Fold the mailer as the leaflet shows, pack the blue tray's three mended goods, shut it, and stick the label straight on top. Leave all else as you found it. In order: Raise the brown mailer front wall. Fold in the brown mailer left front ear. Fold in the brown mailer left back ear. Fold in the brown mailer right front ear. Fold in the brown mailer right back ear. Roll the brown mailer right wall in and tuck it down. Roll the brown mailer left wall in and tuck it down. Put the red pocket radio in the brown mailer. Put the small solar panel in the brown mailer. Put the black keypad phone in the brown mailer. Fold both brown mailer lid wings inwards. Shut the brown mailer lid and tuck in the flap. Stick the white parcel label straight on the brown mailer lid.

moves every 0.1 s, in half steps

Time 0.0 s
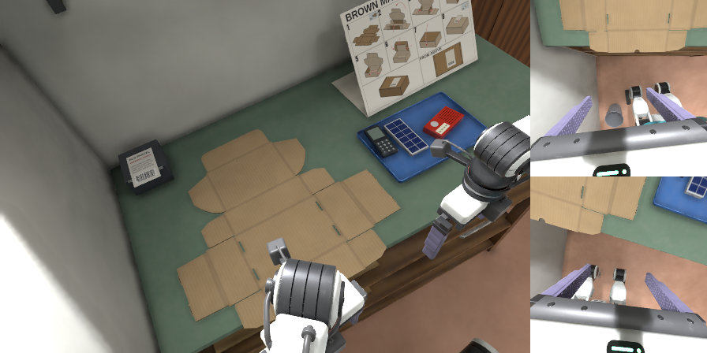C555 R569676328500600500582500557128e636620360 L499658275500600500582500557128e486594201

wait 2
L498500498500498500500
L492498493502496500500
L486496491502494500500
L483494485502492502500e506502478
L480494482502488502500e508502472
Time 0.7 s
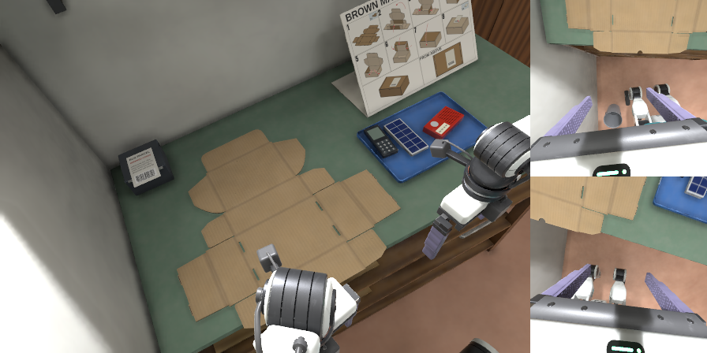C555 R569676328500600500582500557128e636620360 L496658273500600502579499561128e486595197

L477494480504486499500e506508468
L473494477504486499500e503512465
L472494473506484499500e504518460
L473496469505484497500e505522458
L473500469505482495500e505526456
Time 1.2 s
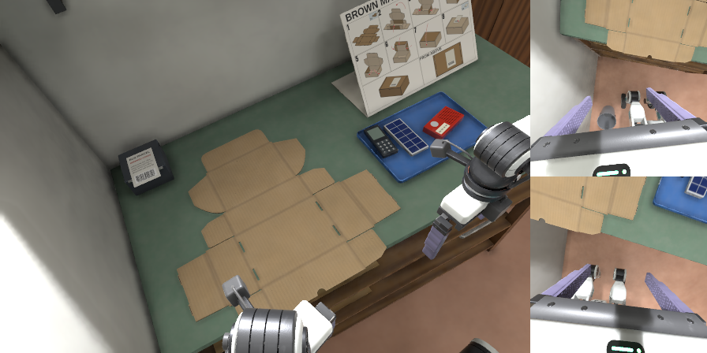C555 R569676327500600500582500557128e636620360 L489656266501600507570494571128e487600187

L473502469507482494500e503530456
L477504468507482494500e503536456
L481508469509484492500e502542461
L484512475508486490500e500546463
L490516480508486488500e498548470
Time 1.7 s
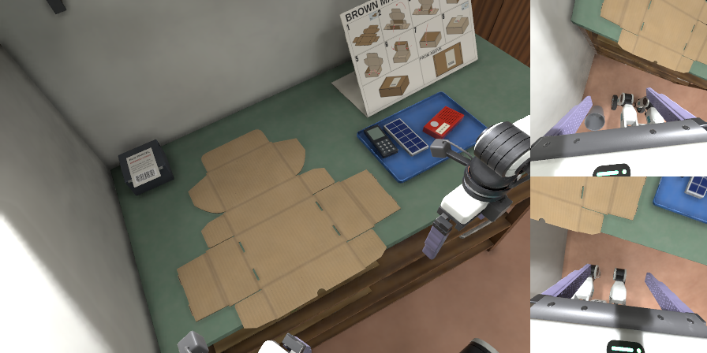C555 R569676327500600500582500557128e636620360 L483658258507598516557483581128e488611175

L495520485507488486500e495552477
L500522492507492486500e491556486
L506524499507496486500e488558492
L509524504505498487500e485560499
L515524511506502489500e483556508
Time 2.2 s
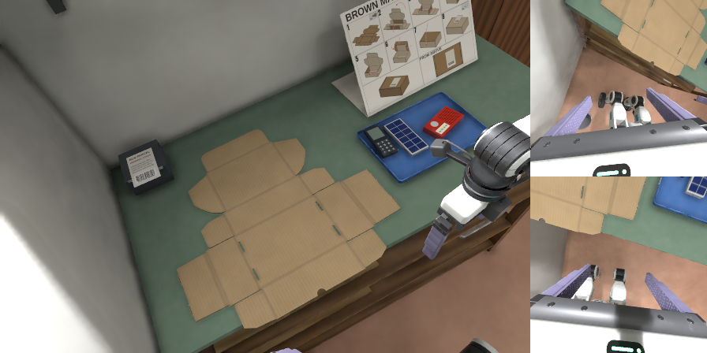C555 R569676327500600500582500557128e636620360 L483664256519595524548469582128e485628172

L520522518504506489500e479552519
L524520526504508489500e474548530
L525518532502510491500e474548534
Re500496498 L527514533501512494500e475538544
L530510535499514496500e473526547
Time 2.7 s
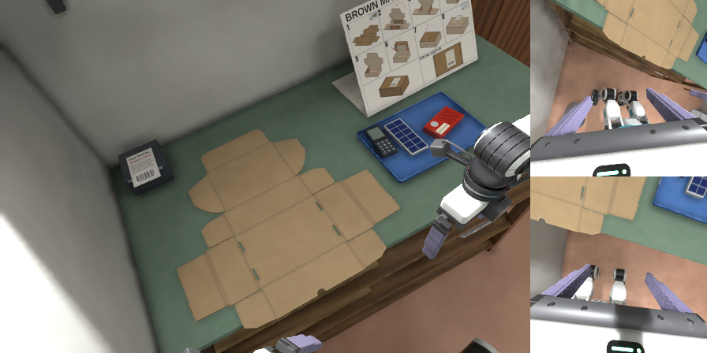C555 R569676328500600500582500557128e636620360 L490669263529592525551463578128e479640180

L534504538498518500500e470520561
L532502536496518503500e474508561
L529500533497516505500e479500556
L527498529495516507500e481492555
L524496528496516509500e484484552
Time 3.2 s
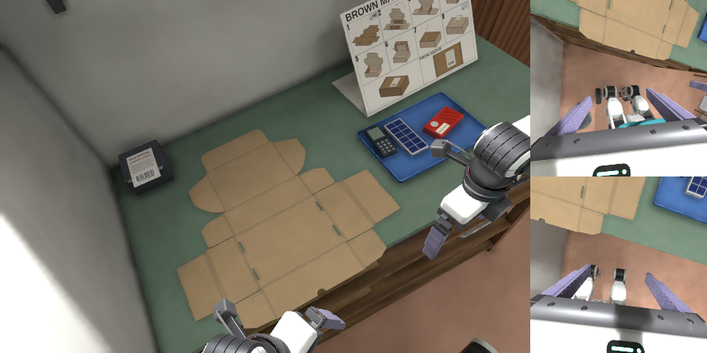C555 R569676327500600500582500557128e636620360 L498670273530594516564468569128e472642196

L519494525495516513500e486478550
Re500498500 L516494519493514514500e491474547
Re502500500 L514494518493512514500e493470542
L512492516495510515500e496472540
L509492512495510515500e499466535
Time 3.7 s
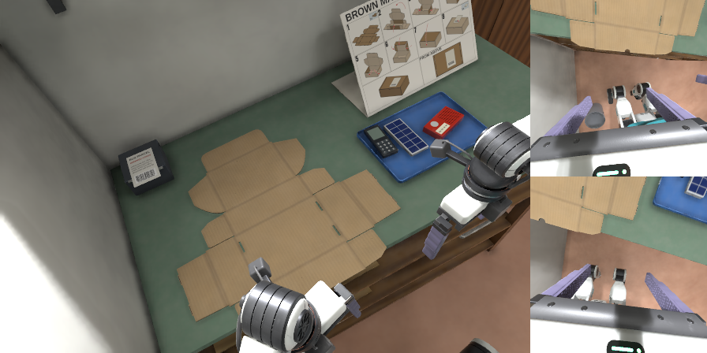C555 R569676328500600500582500557128e636619360 L503668278518598507576481562128e470635209

L504492509495508515500e502464528
L502492508495506515500e501472526
L501492504495506513500e503472524
L501492504496504511500e504472518
L499494504498502511500e503480514
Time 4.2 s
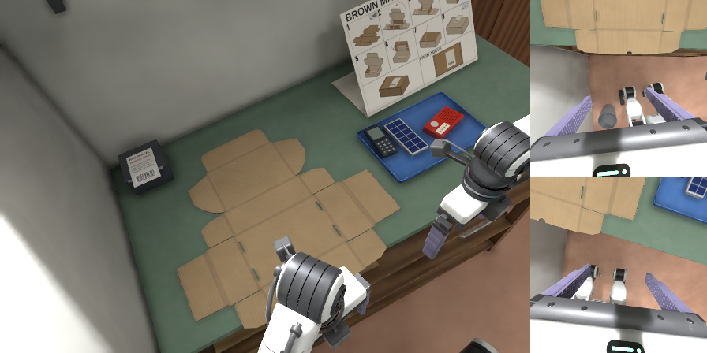C555 R569676328500600500582500557128e636619360 L503666280505600502581495558128e470626216

L498496502498502509500
L498498500497502505500
L498498500
L500498500500500502500
hold
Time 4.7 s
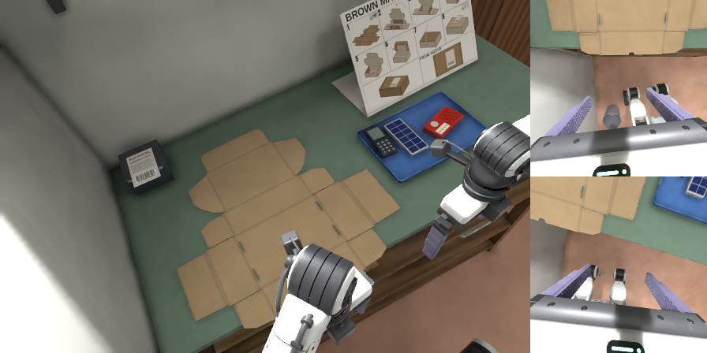C555 R569676328500600500582500557128e636619360 L503665281500600500582500557128e471625218

L500500500500500500500
hold
hold
B507500492
B521500477
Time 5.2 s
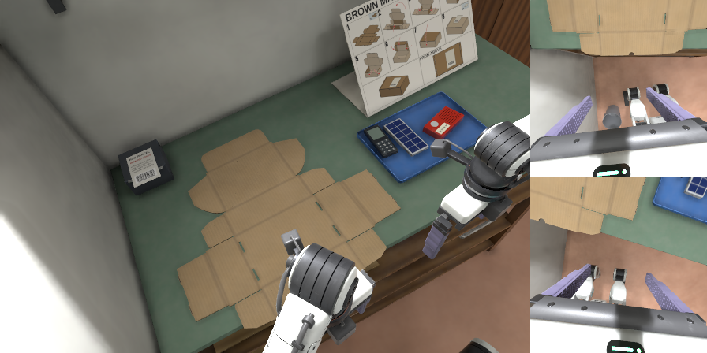C555 R570676328500600500583500556128e637619360 L503665282500600500583500556128e470625220

L499502506 B536499460
R499504506 B548498448
B554497441
L502500502 B555497440
B551497444
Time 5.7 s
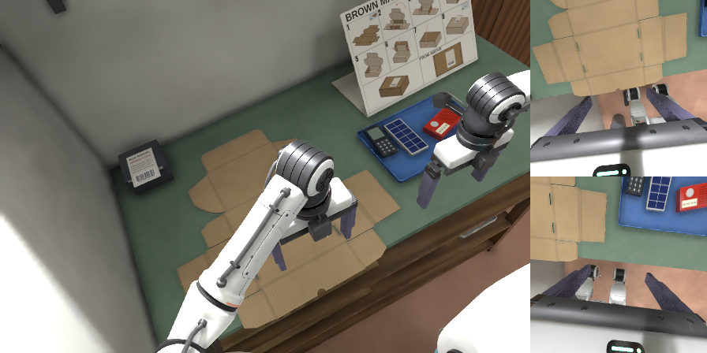C555 R574676353500600500591500541128e647619374 L500665318500600500591500541128e456625269

B541498454
B528499468
L499498494 B513499486
R499498496 B502500504
B498500520
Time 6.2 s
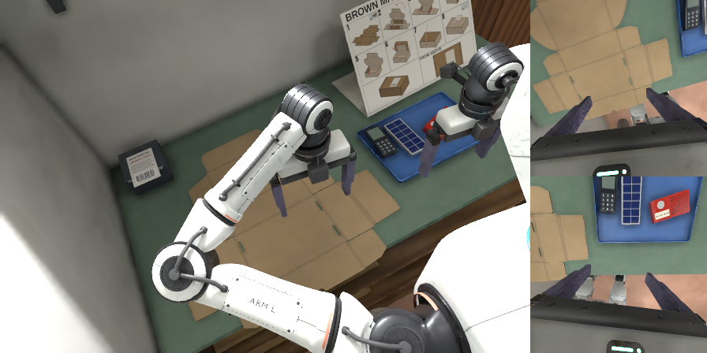C555 R579676370500600500595500530128e653620381 L502665344500600499595500530128e453625294

R498498498 B498500535
L498500500 B500500548
R498500500 L498500498 B501500559
B501500566
R498500498 B500500569
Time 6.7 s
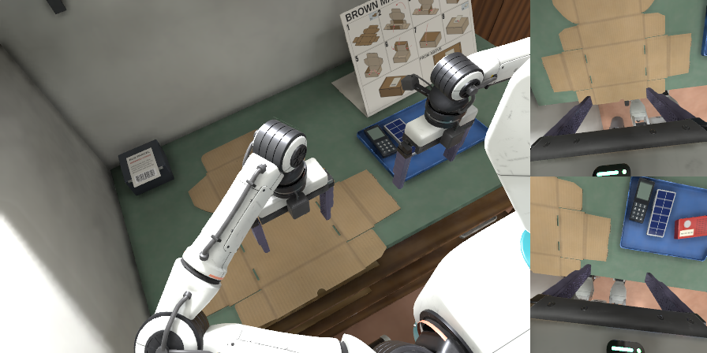C555 R561676366500600500588500548128e631619391 L490665326500600500588500548128e452625268

B500500568
B500500564
B500500557
B500500545
R502500502 B500500531
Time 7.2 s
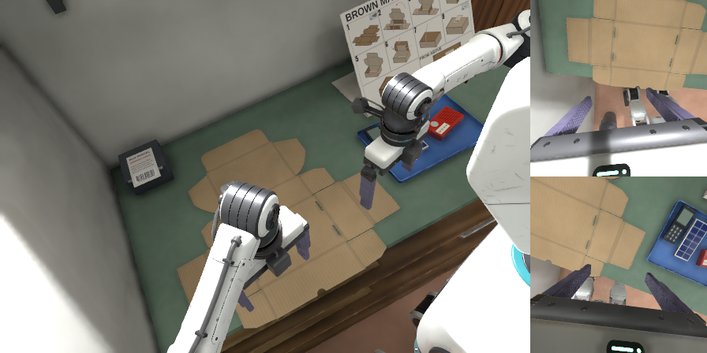C555 R541676358500600500574500567128e604619398 L481665303500600500574500567128e457625237

L502500502 B500500516
hold
L500500502
hold
R500500500
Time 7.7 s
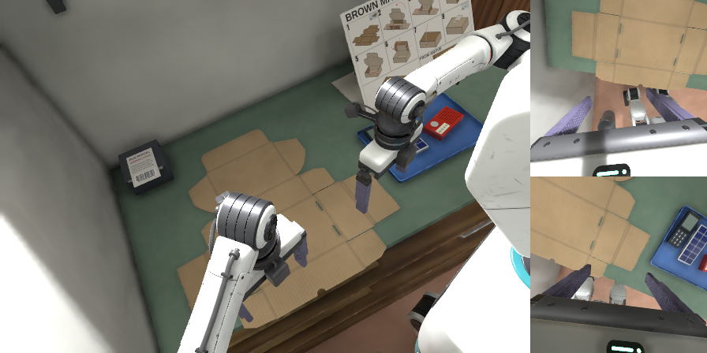C555 R539676357500600500573500569128e601619399 L481665300500600500573500569128e458625234

hold
hold
R456512505500508500460 L506510499500484500460e503492493
R412524510500516500460 L514520497500470500460e504488489
R396530512500520500460 L514522497500464500460e503490487
R397530514500520500500 L514522497500464500500e501500494
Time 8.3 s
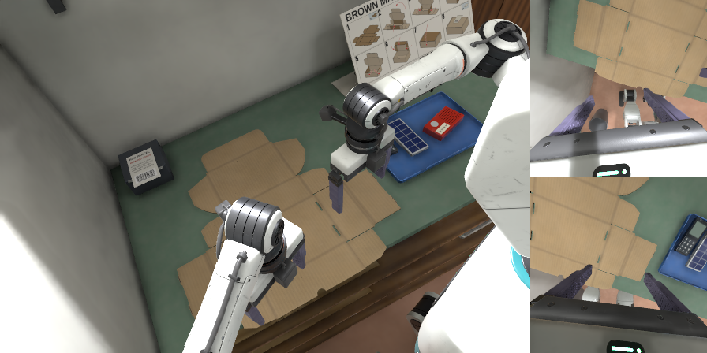C555 R524680358501600500579500561112e589621395 L483668300500600500559500581106e459623232

R397530514500520502460 L516522497500464500460e499506496
R399530513501518504472 L516522497500464500460e499504496
R408540511503516504500 L516522497500464500460
R424552510502514502500 L516522497500464500460
R452566506500508502500 L516522497502464498460
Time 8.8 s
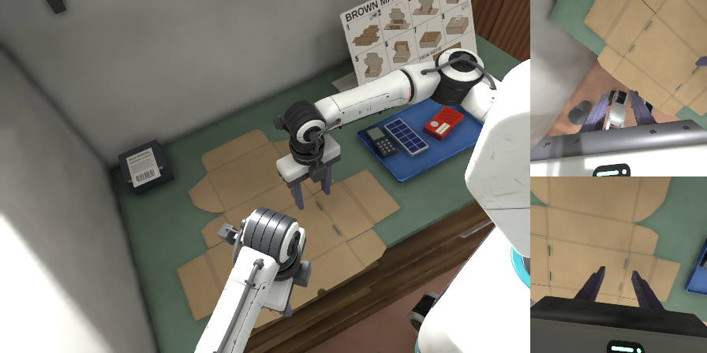C555 R501689361501600500587499549062e570627384 L487674299499600500530501595049e459624232

R478572503501504504500 L516522497500464498460
R494564501 L516522497500466500460
R498550500 L516522497500466500470
R500538500 L516524497500464500500
R500530500 L514526499500464500500
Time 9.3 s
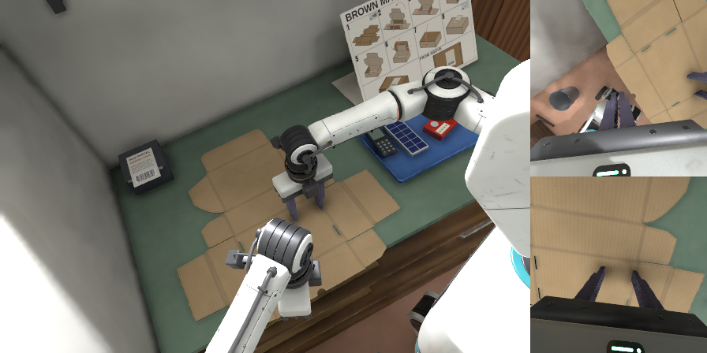C555 R497705362500600500589500546062e569634383 L492681298500600500493500600006e459625232

R500524500 L514528499500464500500
L512532499498464498500
L512542499495464497500e498508511
L511552504495466497500e497510513
L505562505491476496500e494518520
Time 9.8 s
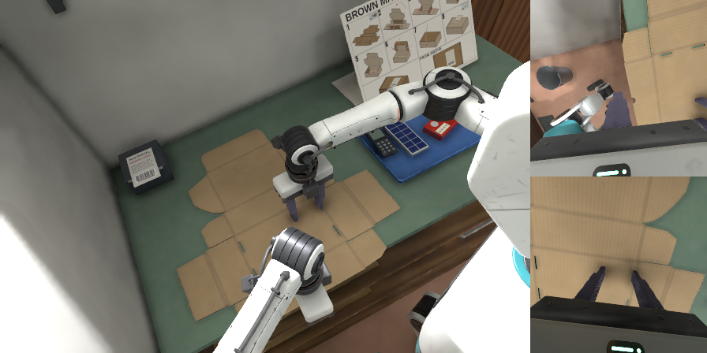C555 R497705362500600500589500546062e569634383 L496691298501600497460503592000e458627234

L499566506489486494500e496520527
L497544507e497516517
hold
L498502502
hold
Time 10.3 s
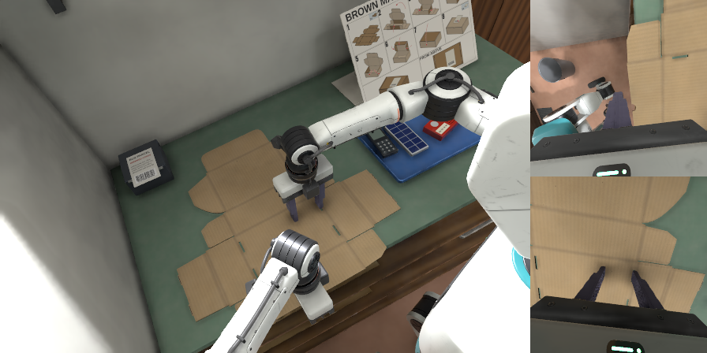C555 R497705362500600500589500546062e569635383 L496701298504600493454508589000e457631238

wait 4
L496500503
hold
hold
hold
R500532500 L494524509
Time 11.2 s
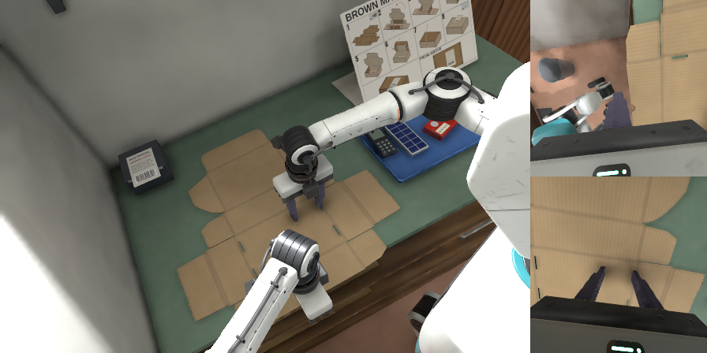C555 R497705362500600500589500546062e569634383 L496701299504600493454508589000e457631238

R500536500 L488542519
R500538500 L485532524
L483512528
L490502519
L493498514
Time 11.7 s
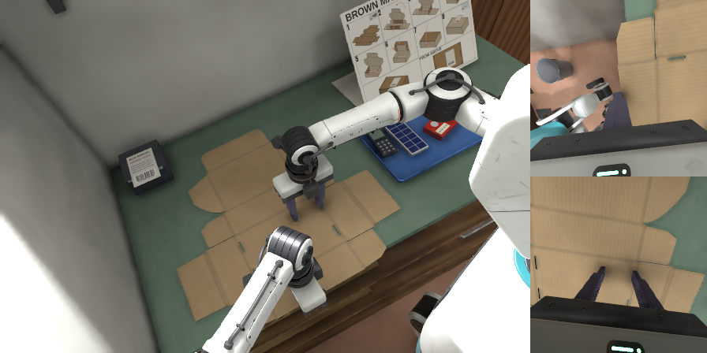C555 R497705362500600501589500546062e568635383 L493706303504600491455510589000e457633242

L492492512
L492484512
L493476516
L492470518
L490462522511500506500
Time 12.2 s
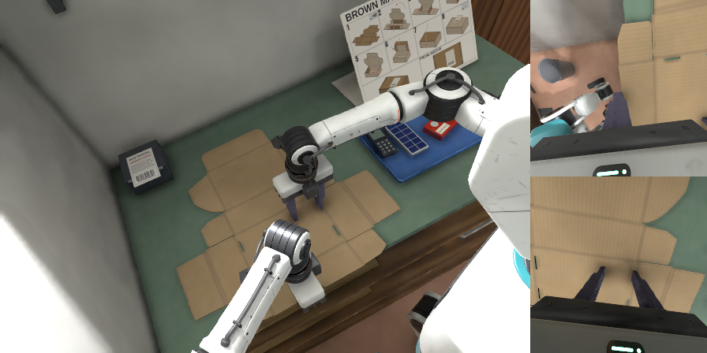C555 R497705362500600501589500546062e568635383 L493701303504600491455509589000e457632242

L487458527518500508500
L485454534515500505500
L482454539509500502500
L477460548
L474468552504500499500e504478528
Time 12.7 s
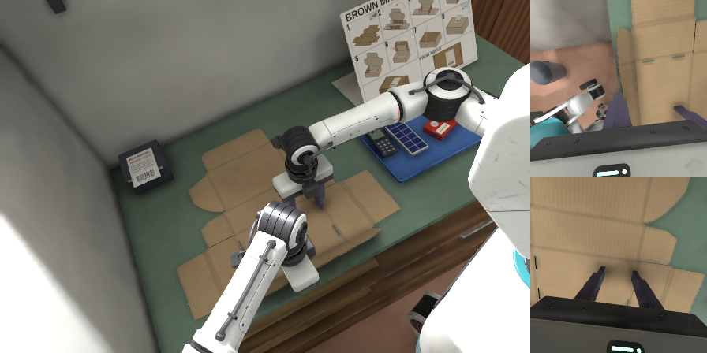C555 R497705362500600501589500546062e568635383 L489689311500600498455501589000e457627243

L473478557509498492500
L472488559511498485500
L469502558512500481500
L471512555512500481500
L475526546509500484500
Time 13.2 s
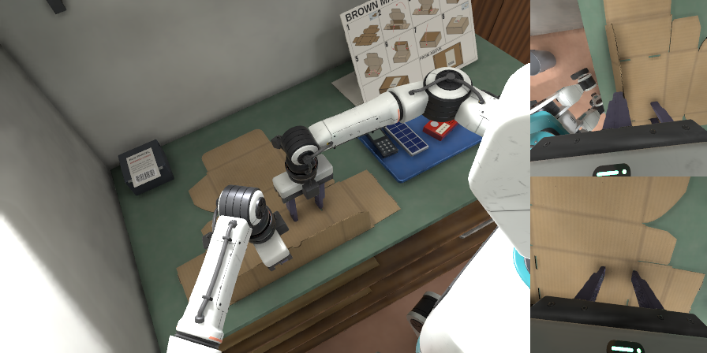C555 R497705362500600501589500546062e568635383 L482688325515599507454500589000e457628247

L479538537508500488500
L483548528
L486550523
L491540514
L493536508
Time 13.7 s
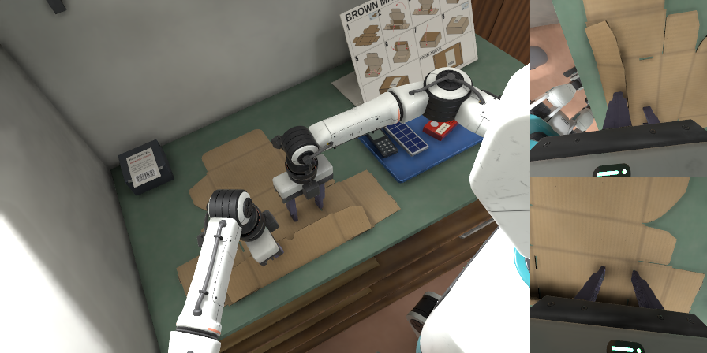C555 R497705362499600501589500546062e568635383 L479696331518598511454499589000e457633250

hold
L499526496498502498500
L510504467498514502500
L519484435497528507500
L515480417500532508500e502484430
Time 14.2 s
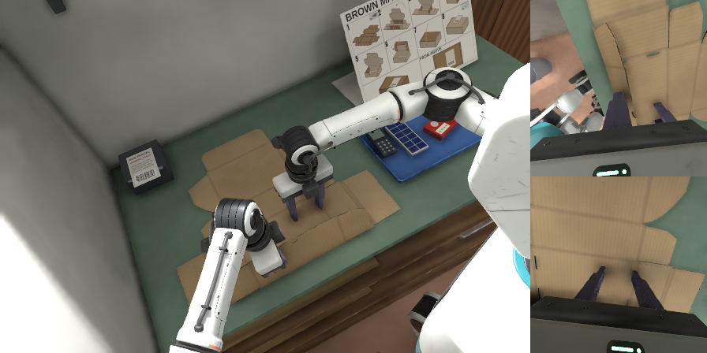C555 R497705362500600501589500546062e568635383 L482694322515598509467496594000e457633245

L505488409502534508500
L489504406502534508500
L470516414500534508500
L445530432500534508500
L429540454500534510500
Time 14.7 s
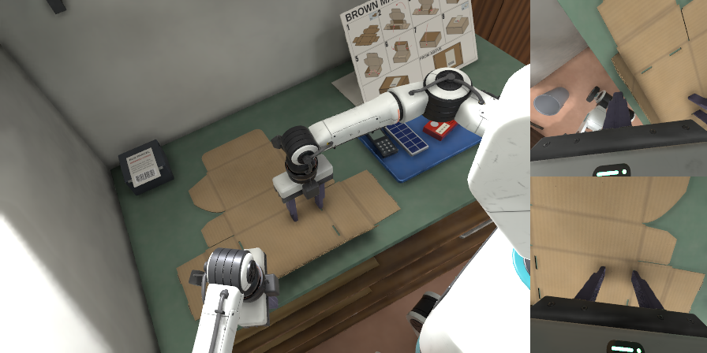C555 R497705362500600501589500546062e568635383 L473697301509599508499492600000e459635222

L423542475502534510500
L430536496502534510500
L446526524502534510500
L461514547502534510500e487496544
L467506556502534510500e486490552
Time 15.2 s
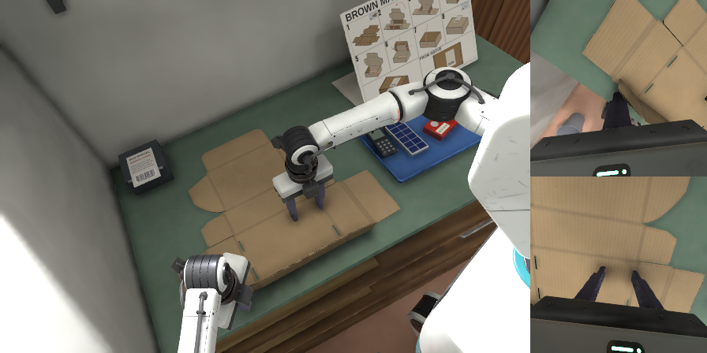C555 R497705362500600501589500546062e568635383 L459703305503600508532491594000e459637223

L471502557502532510500
L484500559502532512500
L496498560504534511500
L512496557504534509500
L525498552504532509500
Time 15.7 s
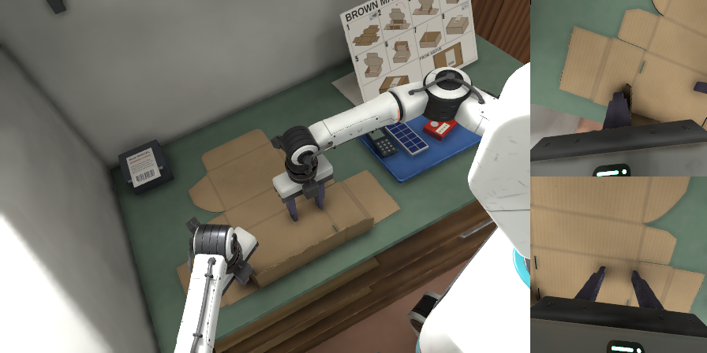C555 R497705362500600501589500546062e568635383 L458702320496599511561493579000e457636236

L540500543504532509500
L547502531502534510500
L546504517502534510500
L544508505504532507500
L543510493504532507500e500498492
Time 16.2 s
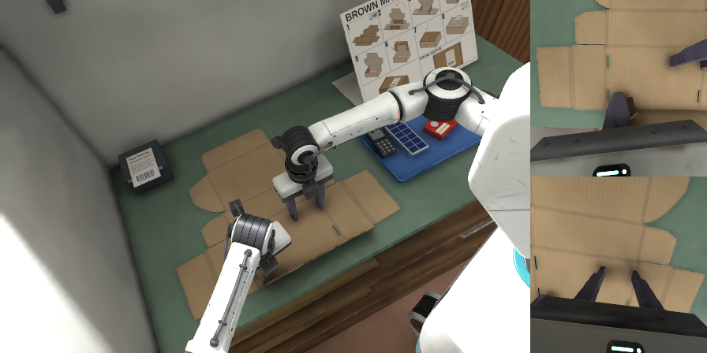C555 R497705362500600501589500546062e568635383 L471703325491598517583498556000e456636242

L541508489502530508500e499496488
L527506492501520504500e500498492
L508504498e502496498
L475500509495500497500e499498506
L446496517491498496500e499496515
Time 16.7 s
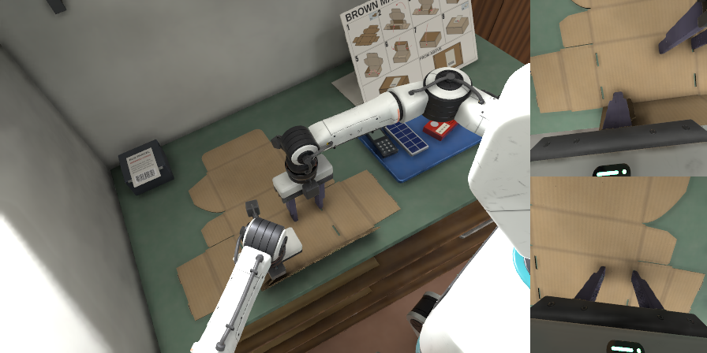C555 R497705362500600501589500546062e568635383 L473702324491598517589500546000e456635241

L429498523491500494500
L420498527491500494500
L411496533489500494500
L408496538489500496500
L406498538491500496500
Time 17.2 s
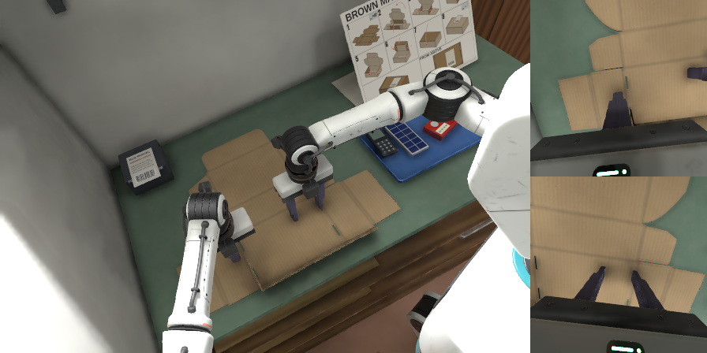C555 R497705362500600501589500546062e568635383 L450701332497600507589500545000e457635251

L404500539491500496500
L410504539491500498500
L420508539491500498500
L429512539
L439514539
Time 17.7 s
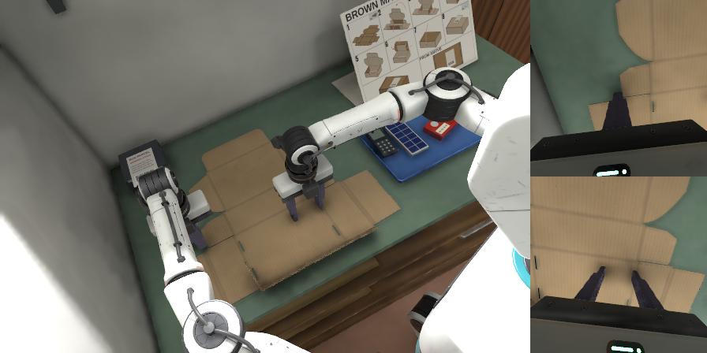C555 R497705362500600501589500546062e568635383 L429702342501600500589499545000e463636275

L461512529
L481508514
hold
hold
hold
